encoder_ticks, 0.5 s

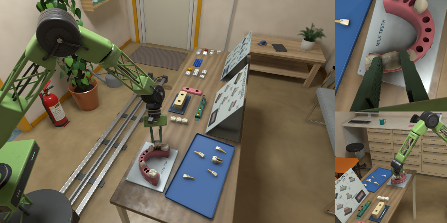R joints -14 41 103 -42 55 137, 827 57 104, -1 -57 -82, -100 4 -1, 29. Torso joints 535. Base. Camera 779 -595 913, 11 73 -68, 99 -15 0
1886,2513,3222,1565,2673,3611,29,535,0,0,2048

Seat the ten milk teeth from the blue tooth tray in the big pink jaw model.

1886,2525,3226,1557,2661,3625,0,535,0,0,2048
